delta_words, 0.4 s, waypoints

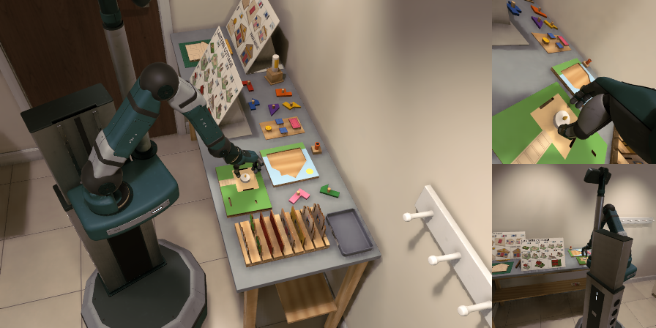R 19 1235 1015, -1 100 0, 89 1 45, 49, tips 15 15 125, 21 78 125, 4 79 125. Base. Camera 2072, 1 76 65, 100 -1 0

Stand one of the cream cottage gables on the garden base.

R right 115 up 50 away 81 tipnear 9 ccw 19 tipright 11 open 1t500500500i500500500m500500500 B500500500
